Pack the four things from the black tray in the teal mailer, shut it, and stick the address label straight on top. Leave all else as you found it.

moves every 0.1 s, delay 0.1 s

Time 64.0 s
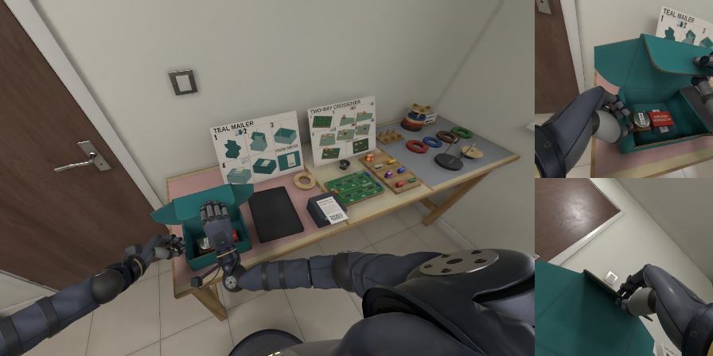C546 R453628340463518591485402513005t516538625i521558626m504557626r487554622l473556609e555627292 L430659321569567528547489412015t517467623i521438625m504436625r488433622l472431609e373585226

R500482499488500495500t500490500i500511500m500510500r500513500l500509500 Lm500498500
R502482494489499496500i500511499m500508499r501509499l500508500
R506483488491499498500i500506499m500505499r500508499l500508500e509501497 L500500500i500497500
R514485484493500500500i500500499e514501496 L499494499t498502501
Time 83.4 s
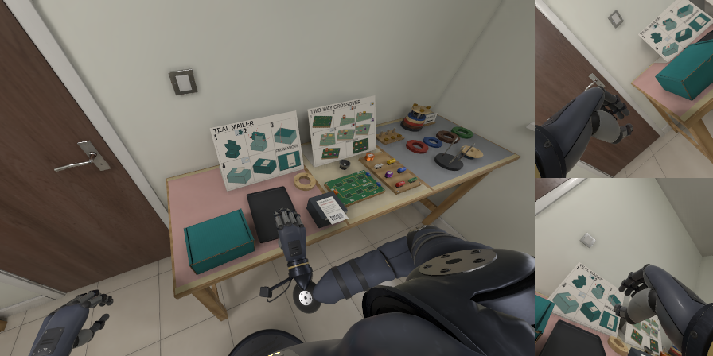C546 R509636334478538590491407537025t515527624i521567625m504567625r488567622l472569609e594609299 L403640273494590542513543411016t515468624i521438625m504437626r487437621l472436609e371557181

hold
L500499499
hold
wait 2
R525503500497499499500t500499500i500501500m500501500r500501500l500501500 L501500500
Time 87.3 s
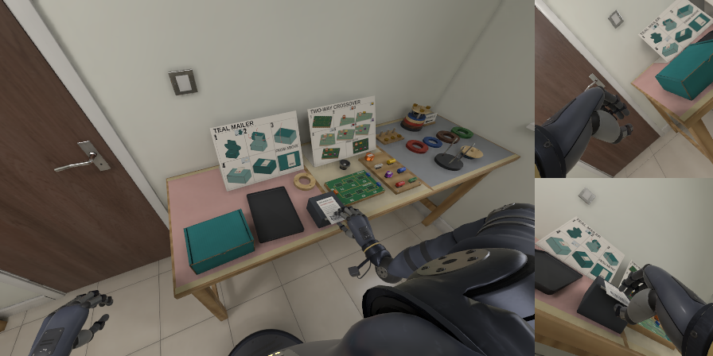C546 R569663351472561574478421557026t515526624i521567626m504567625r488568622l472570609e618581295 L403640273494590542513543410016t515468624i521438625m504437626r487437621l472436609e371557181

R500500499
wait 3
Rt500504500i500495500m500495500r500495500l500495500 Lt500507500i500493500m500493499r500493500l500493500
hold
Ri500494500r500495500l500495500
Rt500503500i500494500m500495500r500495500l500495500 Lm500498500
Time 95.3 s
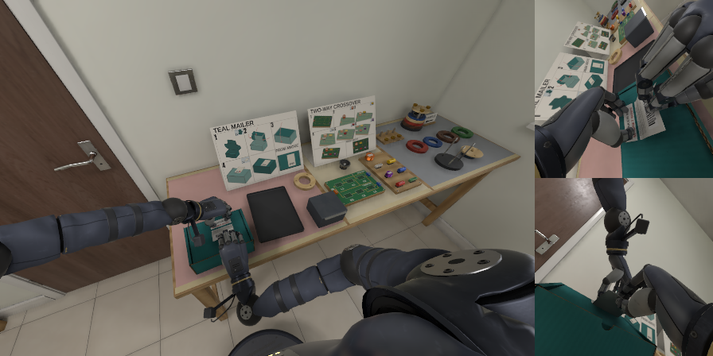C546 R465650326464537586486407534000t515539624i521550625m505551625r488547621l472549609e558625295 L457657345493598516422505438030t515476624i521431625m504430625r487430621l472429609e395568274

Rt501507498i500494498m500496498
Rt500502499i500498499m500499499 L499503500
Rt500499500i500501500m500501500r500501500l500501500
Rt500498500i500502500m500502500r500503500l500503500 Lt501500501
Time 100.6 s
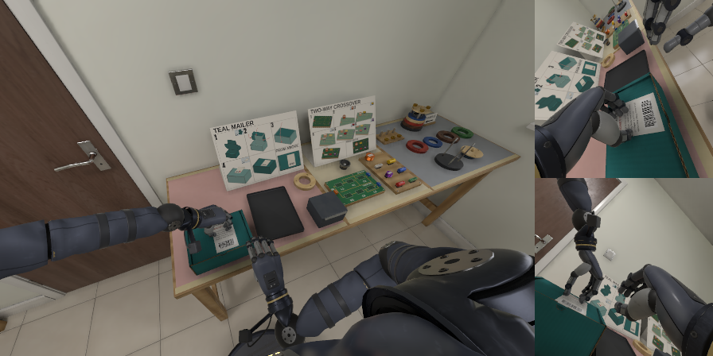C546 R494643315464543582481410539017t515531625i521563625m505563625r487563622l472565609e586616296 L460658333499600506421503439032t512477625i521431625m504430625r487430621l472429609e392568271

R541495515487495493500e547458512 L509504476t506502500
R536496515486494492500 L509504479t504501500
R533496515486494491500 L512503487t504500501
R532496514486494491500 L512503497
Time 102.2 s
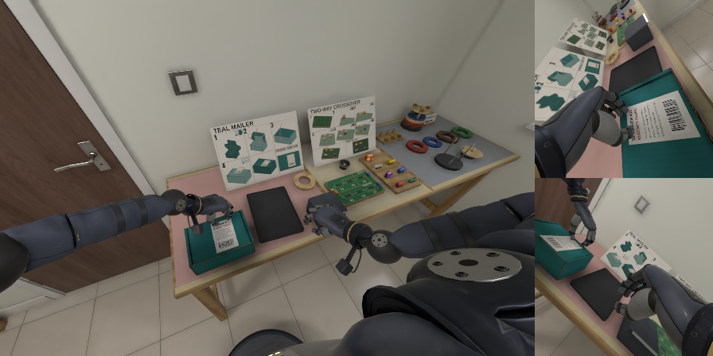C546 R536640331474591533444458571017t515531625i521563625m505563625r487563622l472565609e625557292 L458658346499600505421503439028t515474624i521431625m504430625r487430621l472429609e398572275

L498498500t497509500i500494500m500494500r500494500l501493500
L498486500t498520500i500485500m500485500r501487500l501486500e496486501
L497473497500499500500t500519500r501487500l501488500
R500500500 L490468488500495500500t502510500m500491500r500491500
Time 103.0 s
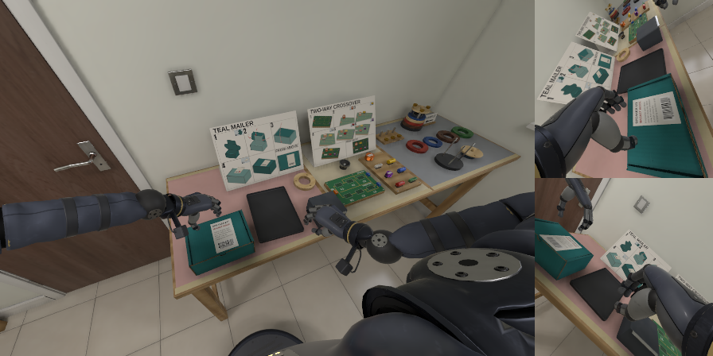C546 R536640331474591533444458571017t515531625i521563625m505563625r487563622l472565609e625557292 L447643333499600505434503425060t515491624i521416625m504416625r488415622l473413609e384553264

L462492455498481499500
L461492454498481499500
L461492454498481499500
L462492455498481499500
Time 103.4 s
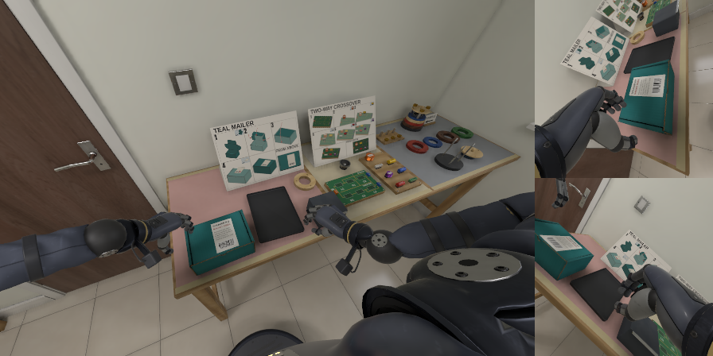C546 R536640331474591533444458571017t515531625i521563625m505563625r487563622l472565609e625557292 L430639313499600503458502409060t515491624i521416625m504416625r488415622l473413609e370557238

L462492455498481500500
L461492455498481500500e490496436
L463492458498483499500e496494440
L477495473499490500500e500496463
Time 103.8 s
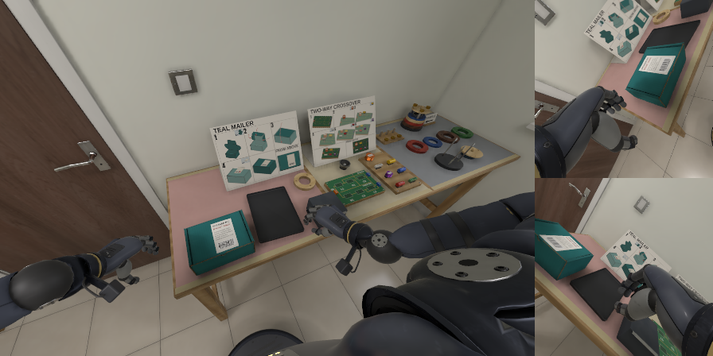C546 R536640331474591533444458571017t515531625i521563625m505563625r487563622l472565609e625557292 L414636294500600501484501401060t515491624i521416625m504416625r488415622l473413609e365557210

L493499490499496500500
hold
hold
hold
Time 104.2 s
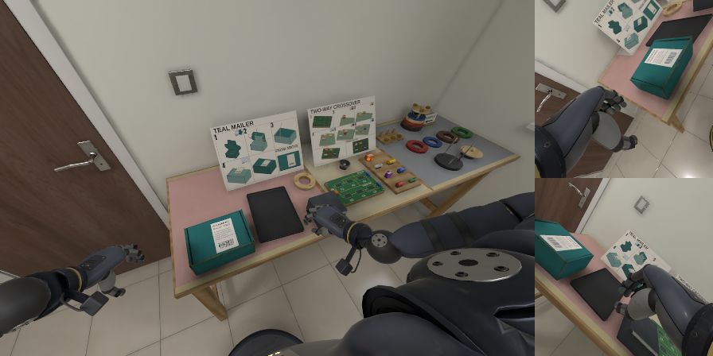C546 R536640331474591533444458571017t515531625i521563625m505563625r487563622l472565609e625557291 L412635291500600500488500401060t515491624i521416625m504416625r488415621l473413609e365556207

hold
L500499499
L500499499
hold
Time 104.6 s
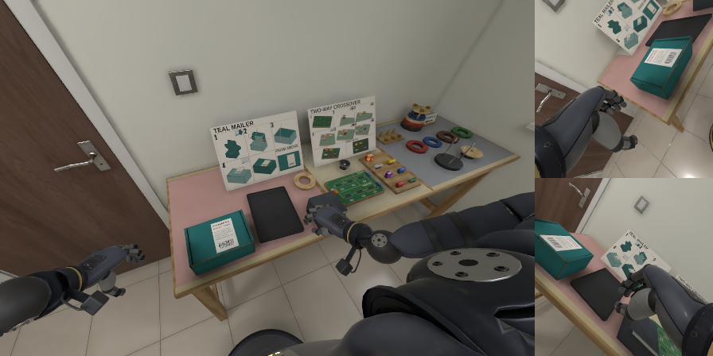C546 R536640331474591533444458571017t515531625i521563625m505563625r487563622l472565609e625557292 L412635292500600500488500401060t515491624i521416625m504416625r488415622l473413609e365556207

hold
hold
hold
hold
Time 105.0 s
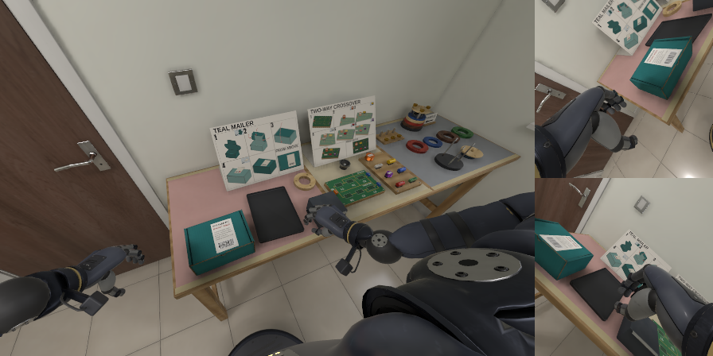C546 R536640331474591533444458571017t515531625i521563625m505563625r487563622l472565609e625557292 L412635291500600500488500401060t515491624i521416625m504416625r488415621l473413609e365556207

hold
hold
hold
hold
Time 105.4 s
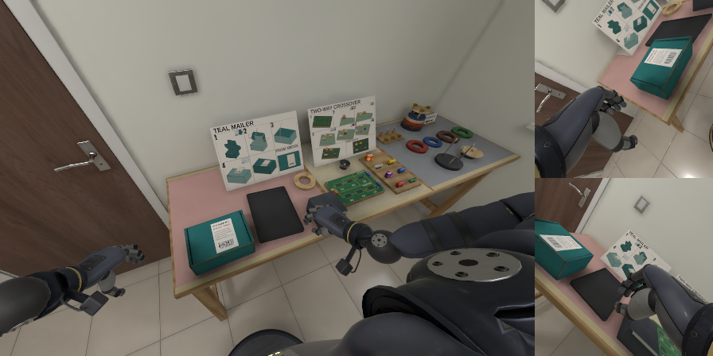C546 R536640331474591533444458571017t515531625i521563625m505563625r487563622l472565609e625557292 L412635291500600500488500401060t515491624i521416625m504416625r488415621l473413609e365556207

hold
hold
hold
hold
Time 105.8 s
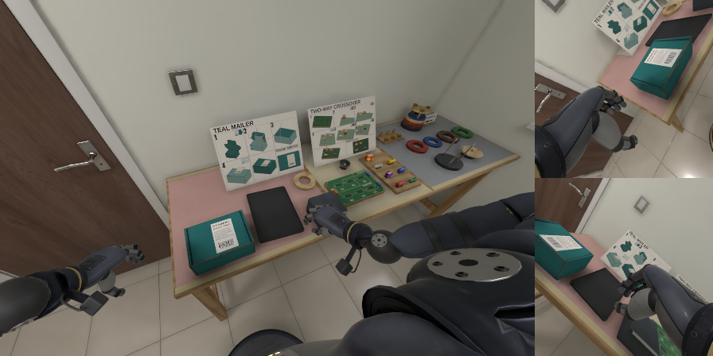C546 R536640331474591533444458571017t515531625i521563625m505563625r487563622l472565609e625557292 L412635291500600500488500401060t515491624i521416625m504416625r488415622l473413609e365556207

done
